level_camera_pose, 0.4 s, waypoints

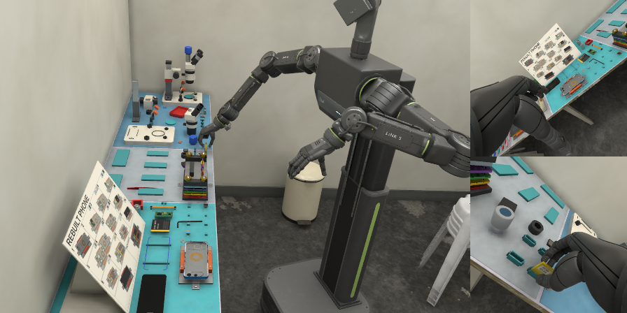R -67 975 1853, -3 100 -1, -100 -3 -5, 18, tips 13 23 105, 20 54 105, 6 55 105, -8 34 55, -18 33 50. L 255 629 1065, 0 100 0, 100 0 9, 81, tips 13 10 103, 18 -89 104, 3 -90 105, -11 -90 102, -24 -88 86. Base. Camera 1016, 4 48 87, 100 -7 0
R483744713497600499400497495018t500500500i500500500m500500500r500500500l500500500 L564657516500600500600500509081t500500500i500500500m500500500r500500500l500500500 B500500500

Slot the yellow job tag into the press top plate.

R483744713497600499400497495012t500505500i500498501m500496500r500500499
